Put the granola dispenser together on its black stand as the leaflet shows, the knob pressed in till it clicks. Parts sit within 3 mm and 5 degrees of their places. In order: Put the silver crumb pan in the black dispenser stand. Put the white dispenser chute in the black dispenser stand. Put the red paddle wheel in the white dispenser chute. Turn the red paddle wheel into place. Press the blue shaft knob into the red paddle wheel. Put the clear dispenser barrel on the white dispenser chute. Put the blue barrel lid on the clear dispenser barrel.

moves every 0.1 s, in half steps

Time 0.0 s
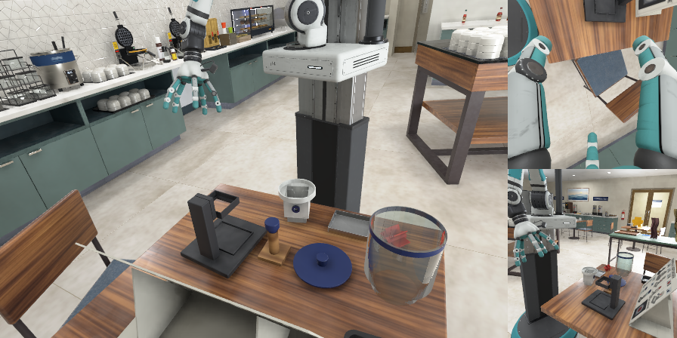C529 R441569490489590458401488501158t500410647i585472647m553573647r447573647l415472647e503427519

R502498500
R506502497t500504500i496501500m498497500r502497500l504501500
R513506490502498498500t500507500i493502500m496494500r504494500l507502500
R525512475504494497500t500510500i491503500m494492500r506492500l509503500
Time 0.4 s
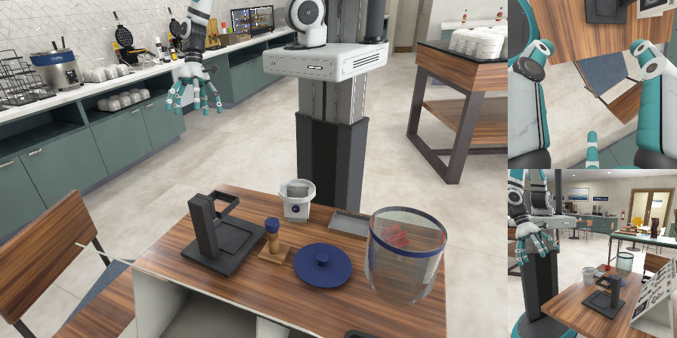C529 R443570488490591459401489500153t500416647i580474647m550568647r450568647l420474647e503427519

R537518458505490495500t500510500i491503500m494492500r506492500l510503500
R553526444507486493500t500509500i490503500m494492500r506492500l510503500
R564530433509482491500t500506500i490504500m494491500r506491500l510504500
R571532430511480491500t500505500i490504500m494491500r506491500l510504500
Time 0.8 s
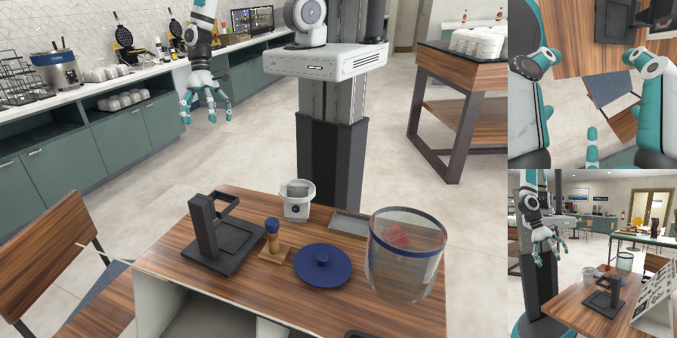C529 R455576476500593464401495488128t500426647i568478647m542558647r458558647l432478647e502428512

R575532430513478493500t500505500i490504500m494491500r506491500l510504500
R577532433513478495500t500506500i490503500m493491500r507491500l510503500
R578530435510478497500t500507500i489503500m493491500r507491500l511503500
R580528437510476499500t500508500i489503500m493491500r507491500l511503500
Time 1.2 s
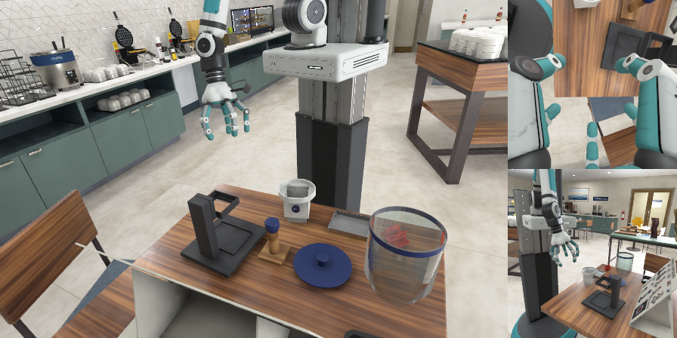C529 R471583461507596474404500472106t500434647i556482647m534547647r466547647l444482647e502430501

R582528439510474501500t500509500i489503500m493491500r507491500l511503500
R584528439510474503500t500509500i489504500m493491500r507491500l511504500
R585528442510474503500t500509500i489504500m493491500r507491500l511504500
R587528444507474505500t500509500i489504500m493490500r507490500l511504500
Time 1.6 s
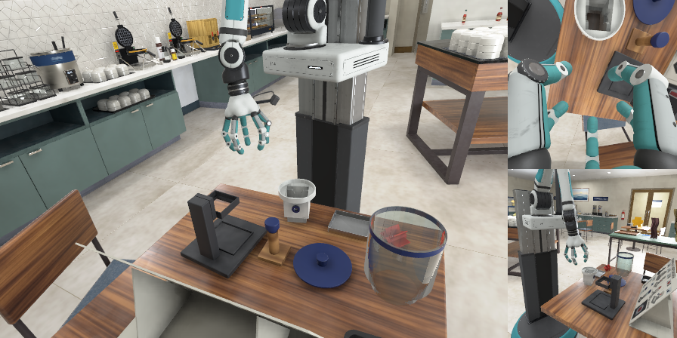C529 R490590449509598484411500454081t500445647i543486647m526537647r474537647l457486647e507433487

R587528446505474507500t500510500i489504500m493490500r507490500l511504500
R589526448503474506500t500510500i488504500m493490500r507490500l512504500
R589528450501476508500t500511500i488504500m493490500r507490500l512504500
R590528454501476508500t500511499i488504499m493490499r507490499l512504499
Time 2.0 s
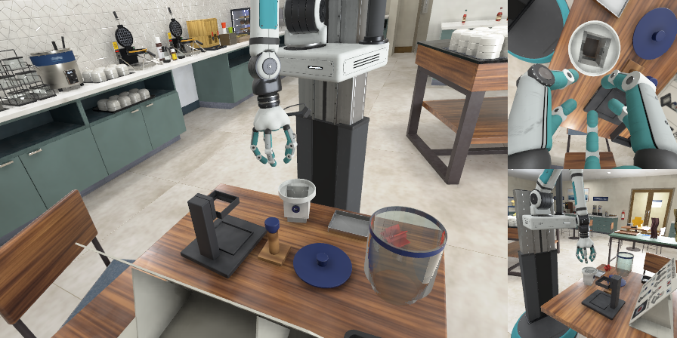C529 R509597438505599488422496438054t500458647i530491647m518525647r482525647l470491647e516437474

R592530457501476508500t500511499i489503499m493490499r507490499l511503499
R591532461499476508500t500511500i494502500m496495500r504495500l506502500
R593534465497476510500t500511500i495501500m497496500r503496500l505501500
R592536471497478510500t500511500i497501500l503501500
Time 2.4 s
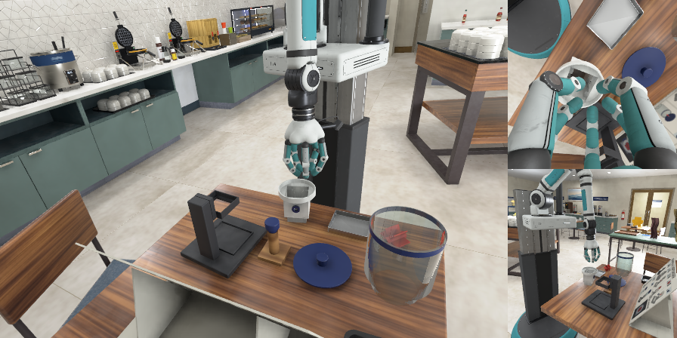C529 R529605430500599488434491425033t500472647i521493647m513518647r487518647l479493647e530443462

R593540477497480510500t500502500i497501499m498497499r502497499l503501499
R591546481495482509500t500506497i488504494m492489494r508489494l512504494
R590552489495482509500t500502500i499500500m500499500r500499500l501500500
R585558496493484509500t500504500
